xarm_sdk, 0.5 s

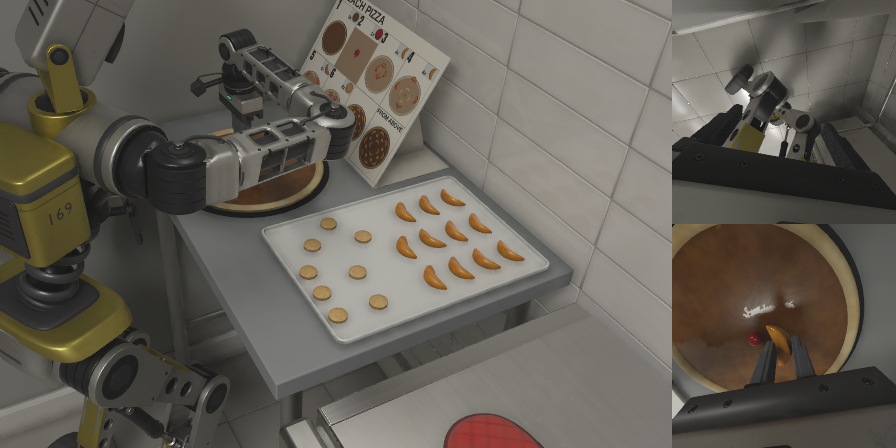R 429 -40 911, 0 -1 -100, 44 90 -1, 22. L 212 164 681, -6 -23 -97, 59 -79 16, 110. Base. Camera -603 -869 1722, 68 39 -62, 52 -85 4
right.set_servo_cartesian([429.4, -40.4, 910.8, -179.6, 0.2, 153.7])
right.set_gripper_position(171)
left.set_servo_cartesian([211.6, 164.0, 681.3, 170.8, 10.5, 34.9])
left.set_gripper_position(850)
base.move(0.0, 0.0, 0.0)

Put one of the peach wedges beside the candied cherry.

right.set_servo_cartesian([431.3, -28.6, 886.2, -179.9, -0.1, 150.1])
right.set_gripper_position(145)
left.set_servo_cartesian([211.6, 163.7, 681.7, 170.8, 10.5, 34.9])
base.move(-0.2, 0.0, 0.0)
